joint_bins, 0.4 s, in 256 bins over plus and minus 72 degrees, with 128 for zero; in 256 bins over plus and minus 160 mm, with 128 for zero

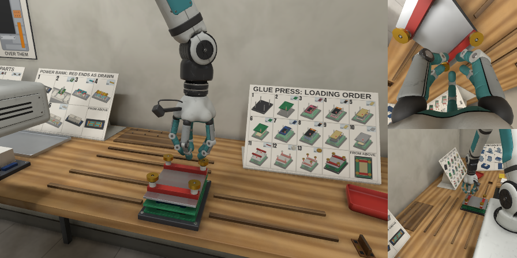R joints 54 29 119 0 32 -44, 328 -369 119, 0 0 -100, 98 -18 0, 34, tips 0 -25 146, 24 -8 147, 15 20 146, -15 20 146, -24 -8 147. Torso joints 737. Base. Camera -199 -474 361, 93 19 -32, 21 -98 4

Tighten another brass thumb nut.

130 130 124 127 130 50 55 128 128 128 128 128 128 128 128 128 128 128 128 128 128 128 128 128 128 128
